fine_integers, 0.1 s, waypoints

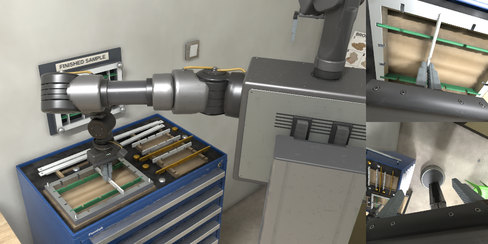R 488 12 497, 0 0 -100, 0 -100 0, 110. L 148 624 42, 1 0 -100, -83 55 -1, 4. Base. Camera -797 114 850, 85 22 -49, 26 -96 3
48831,1189,49709,-31403,25,1,11000,14824,62381,4177,-14857,27643,-109,422,0,0,0

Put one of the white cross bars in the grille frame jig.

48846,1168,49704,-31400,25,-1,11000,14852,62408,3810,-14882,27701,39,37,2,2,6
